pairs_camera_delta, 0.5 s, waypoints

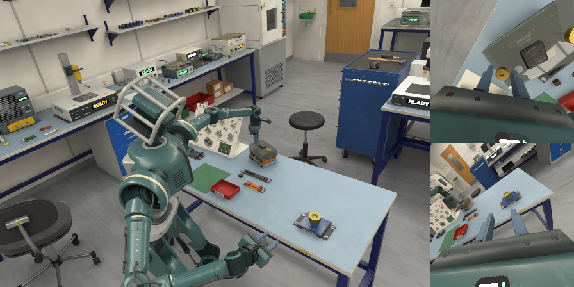R 200 347 1105, 67 -15 73, 66 57 -49, 36. L 264 -19 1957, 11 86 50, -30 50 -81, 38. Base. Camera 1883, -12 -86 -50

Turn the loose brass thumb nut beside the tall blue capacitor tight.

R: position x=+0 y=+0 z=+0 rotation rx=+0.0 ry=-0.1 rz=+0.0 | L: position x=+0 y=+0 z=+0 rotation rx=-0.9 ry=-6.3 rz=-3.6 grip=-18 | base forward=+0 left=+0 turn_left=+0.0
